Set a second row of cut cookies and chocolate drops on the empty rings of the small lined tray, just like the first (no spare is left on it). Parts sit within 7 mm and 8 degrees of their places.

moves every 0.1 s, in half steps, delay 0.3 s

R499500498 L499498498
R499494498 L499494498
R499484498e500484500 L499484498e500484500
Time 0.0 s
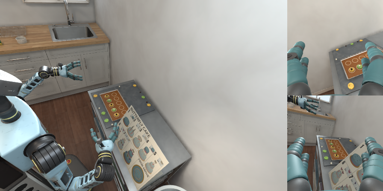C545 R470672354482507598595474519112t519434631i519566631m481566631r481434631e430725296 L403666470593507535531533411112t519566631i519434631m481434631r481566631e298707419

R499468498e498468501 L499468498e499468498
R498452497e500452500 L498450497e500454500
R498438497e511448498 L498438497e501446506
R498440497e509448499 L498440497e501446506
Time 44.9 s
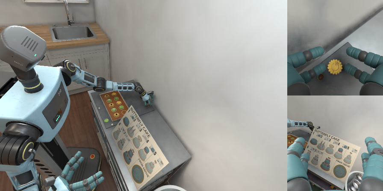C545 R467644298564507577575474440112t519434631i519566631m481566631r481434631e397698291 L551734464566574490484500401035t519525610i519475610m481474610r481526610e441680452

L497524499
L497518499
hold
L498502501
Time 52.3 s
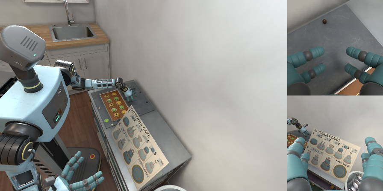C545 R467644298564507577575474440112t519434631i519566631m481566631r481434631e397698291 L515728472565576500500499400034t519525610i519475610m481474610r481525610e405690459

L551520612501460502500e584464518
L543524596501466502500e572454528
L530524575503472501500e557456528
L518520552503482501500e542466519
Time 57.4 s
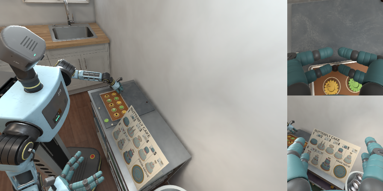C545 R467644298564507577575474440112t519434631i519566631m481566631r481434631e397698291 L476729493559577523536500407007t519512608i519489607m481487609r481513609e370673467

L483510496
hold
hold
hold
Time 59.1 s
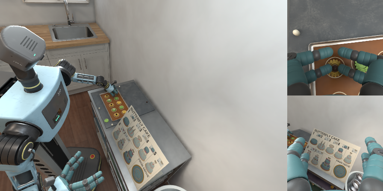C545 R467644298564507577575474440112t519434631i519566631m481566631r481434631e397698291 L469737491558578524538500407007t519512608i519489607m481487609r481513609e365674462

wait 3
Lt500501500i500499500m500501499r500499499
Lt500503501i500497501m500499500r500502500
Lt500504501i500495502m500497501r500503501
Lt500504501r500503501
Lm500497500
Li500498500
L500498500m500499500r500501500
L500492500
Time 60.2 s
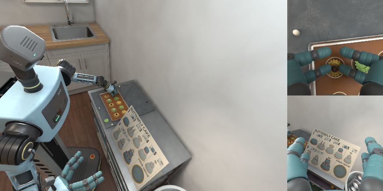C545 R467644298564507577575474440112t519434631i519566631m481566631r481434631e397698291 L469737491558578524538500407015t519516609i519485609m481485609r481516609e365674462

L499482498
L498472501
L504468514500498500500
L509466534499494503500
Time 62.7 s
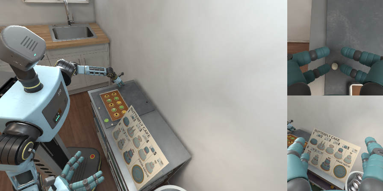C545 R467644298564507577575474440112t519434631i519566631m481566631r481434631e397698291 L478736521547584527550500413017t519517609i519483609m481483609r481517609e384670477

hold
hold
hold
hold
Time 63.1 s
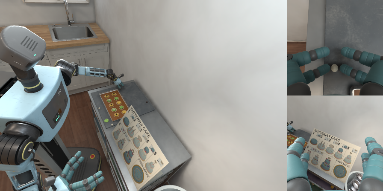C545 R467644298564507577575474440112t519434631i519566631m481566631r481434631e397698291 L478740521547584527550500413017t519517609i519483609m481483609r481517609e385671476

L497500499t500495500i500505500m500505500r500495500
L494500499
Lt500495500i500505500m500505500r500495500
Lt500500499i500501500m500501500r500499500
Lt500499499i500501499m500502499r500498499
Lt500500499
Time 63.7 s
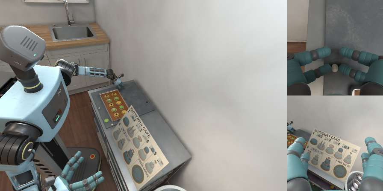C545 R467644298564507577575474440112t519434631i519566631m481566631r481434631e397698291 L478740521547584527550500413009t519512609i519487609m481487609r481513609e385671476

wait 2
L499498498
L499492498
L500484500r500499499
L499474498500502500500
L498464482500504500500
L497456462500506500500m500501499
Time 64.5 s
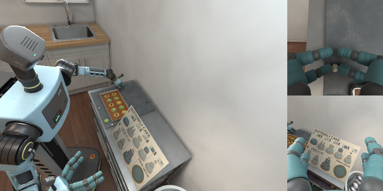C545 R467644298564507577575474440112t519434631i519566631m481566631r481434631e397698291 L478740520547584527550500413007t519512608i519488608m481487609r481513609e384671476

L497458434500510500500e467498488
L496464411500514500500
L497474393499518498500
L497484382499520498500
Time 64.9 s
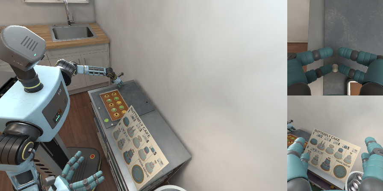C545 R467644298564507577575474440112t519434631i519566631m481566631r481434631e397698291 L477733517548584526548500412007t519512608i519488608m481487609r481513609e380669476

L497494377500522500500
L498504379498524501500
L497512396498522501500
L497516419497518499500
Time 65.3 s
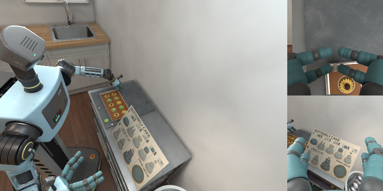C545 R467644298564507577575474440112t519434631i519566631m481566631r481434631e397698291 L477729498551584521538500408007t519512608i519488608m481487609r481513609e374670473

L498516444497514499500
L498516466
L499510484500504500500
L500506493500502500500
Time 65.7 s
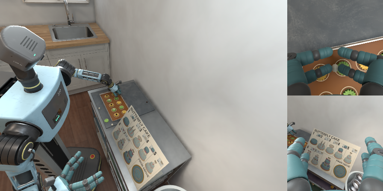C545 R467644298564507577575474440112t519434631i519566631m481566631r481434631e397698291 L477731480552584515527500404007t519512608i519488608m481487609r481513609e372671471

L501500497
hold
hold
hold
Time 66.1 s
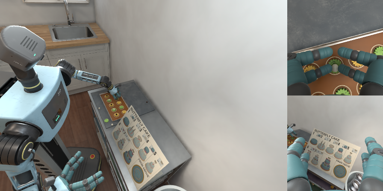C545 R467644298564507577575474440112t519434631i519566631m481566631r481434631e397698291 L477733477553584513524500403007t519512608i519488608m481487609r481513609e373672470

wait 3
L496512500
L494524499
L494526499
L497520499
hold
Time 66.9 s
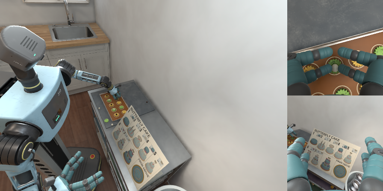C545 R467644298564507577575474440112t519434631i519566631m481566631r481434631e397698291 L476735477553584513524500403007t519512608i519488608m481487609r481513609e373672470

hold
L497500499
hold
hold
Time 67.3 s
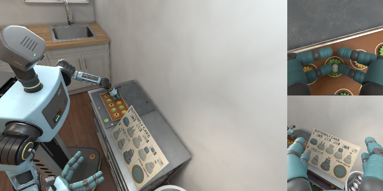C545 R467644298564507577575474440112t519434631i519566631m481566631r481434631e397698291 L476737477553584513524500403007t519512608i519488608m481487609r481513609e373673469

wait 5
Lt500501500i500499500m500500499r500500499
Lt500503501i500497501m500498500r500502500
Lt500505501i500495501m500497500r500503500
Lm500497501r500503501
hold
Lm500499500
L500496500
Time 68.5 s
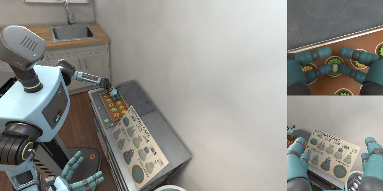C545 R467644298564507577575474440112t519434631i519566631m481566631r481434631e397698291 L476737477553584513524500403015t519516609i519485609m481485609r481515609e373673469

L500492500
L499482498
L502472499
L521466499501502497500
L546466498501504497500
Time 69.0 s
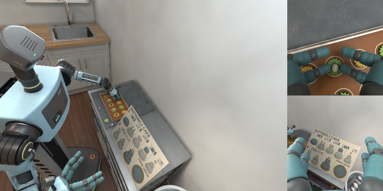C545 R467644298564507577575474440112t519434631i519566631m481566631r481434631e397698291 L476737477553584513524500403017t519517609i519484609m481484609r481516609e372672470

L575472496501504497500
L598478495501506497500
L617482495501506494500e604524515
L626486494501504494500e612528506
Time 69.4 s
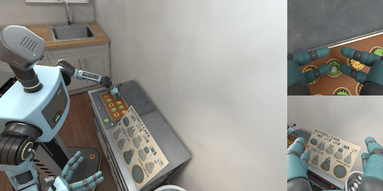C545 R467644298564507577575474440112t519434631i519566631m481566631r481434631e397698291 L481731477554583512522500403017t519517609i519484609m481484609r481516609e378672473

L631490494500502493500e617530491
L631494494500502493500e619528480
L631500494500500493500e621526467
L631504494503498493500e622522457
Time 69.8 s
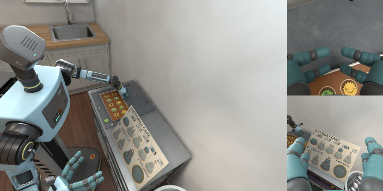C545 R467644298564507577575474440112t519434631i519566631m481566631r481434631e397698291 L502729476556582511520500402017t519517609i519484609m481484609r481516609e398677474

L631510494503496493500e624514446
L627516492502496492500e625502439
L610520491e609494441
L585522492501498494500
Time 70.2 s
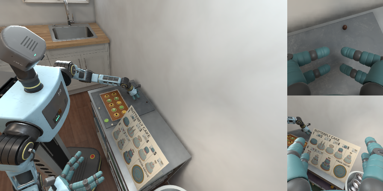C545 R467644298564507577575474440112t519434631i519566631m481566631r481434631e397698291 L526729476559580512521500402017t519517609i519484609m481484609r481516609e420681467

L555522494
L532520494501498497500
L514514496501498497500
hold
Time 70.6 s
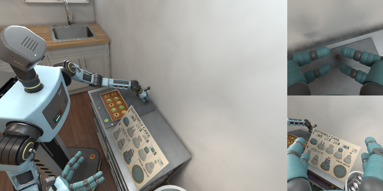C545 R467644298564507577575474440112t519434631i519566631m481566631r481434631e397698291 L545733475560578514522500403017t519517609i519484609m481484609r481516609e437679458

L499502498
hold
hold
L499512498
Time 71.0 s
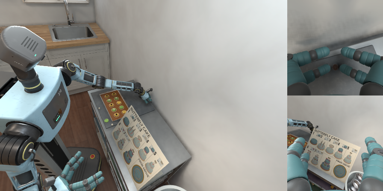C545 R467644298564507577575474440112t519434631i519566631m481566631r481434631e397698291 L548735475561578514523500403017t519517609i519484609m481484609r481516609e439679456

L499522498500498500500e511492498
L499524498e512490497
L500516500e509492499
L497510499
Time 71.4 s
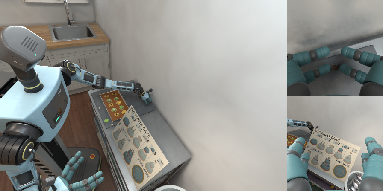C545 R467644298564507577575474440112t519434631i519566631m481566631r481434631e397698291 L548737474561578515524500403017t519517609i519484609m481484609r481516609e440678456

hold
hold
hold
Lt500495500i500505500m500505500r500495500
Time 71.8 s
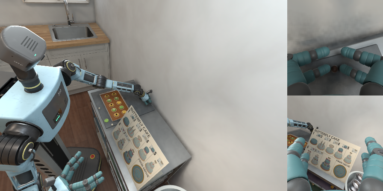C545 R467644297564507577575474440112t519434631i519566631m481566631r481434631e397698291 L548739475561578515524500403017t519517609i519484609m481484609r481516609e441677456

L496500500
Lt500495500i500505500r500495500
L496500500t500500499i500500499m500501500r500499500
Lt500500499i500501499m500502499r500498499
Lr500498498
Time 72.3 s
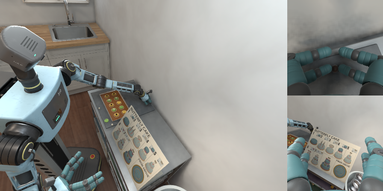C545 R467644297564507577575474440112t519434631i519566631m481566631r481434631e397698291 L548739475561578515524500403008t519512609i519488609m481487609r481513609e440678456

Li500501499
hold
L497498499m500501499
L497492499
L497484499
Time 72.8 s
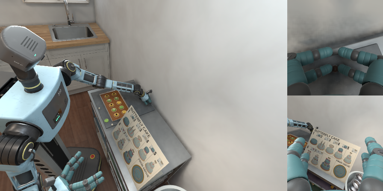C545 R467644298564507577575474440112t519434631i519566631m481566631r481434631e397698291 L548739475561578515524500403008t519512608i519488608m481487609r481513609e440678456

L496474500
L482464497502504499500r500499499
L461460494500506500500
L433462487500510500500
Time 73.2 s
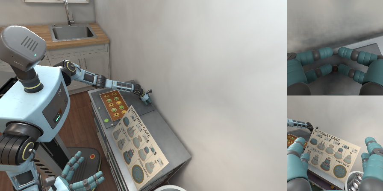C545 R467644298564507577575474440112t519434631i519566631m481566631r481434631e397698291 L547738474561578515524500403007t519512608i519489608m481487609r481513609e439678457

L411466485500512500500e406508554
L394472481500512500500
L386478479500512500500
L380486478498512501500
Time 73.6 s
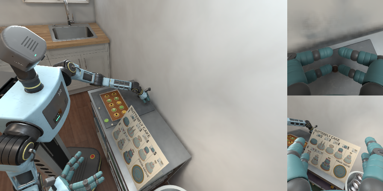C545 R467644298564507577576474440112t519434631i519566631m481566631r481434631e397698291 L540732473562578513520500402007t519512608i519489608m481487609r481513608e427679465

L379492476498512501500e391466549
L379496476498512501500e393460541
L379500476500512500500e396458529
L380506478500510500500e397456520
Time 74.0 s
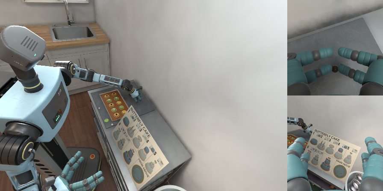C545 R467644298564507577576474440112t519434631i519566631m481566631r481434631e397698291 L519728470563577509514501401007t519512608i519489608m481487609r481513608e407676475

L383510479500510500500e401460507
L400514482
L422516488499504503500
L448516492501504502500
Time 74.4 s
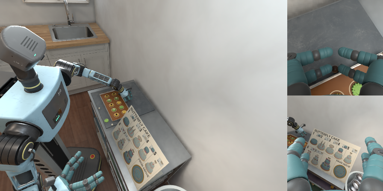C545 R467644298564507577575474440112t519434631i519566631m481566631r481434631e397698291 L498728466563577505507500400007t519512608i519489608m481487609r481513608e388668479

L468516494
L483512496
hold
hold
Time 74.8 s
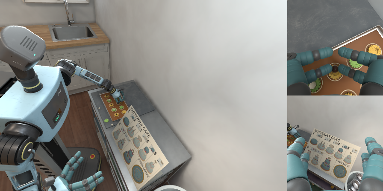C545 R467644298564507577575474440112t519434631i519566631m481566631r481434631e397698291 L485731464563578503503500400007t519512608i519489608m481487609r481513608e379666478

hold
hold
hold
hold
hold
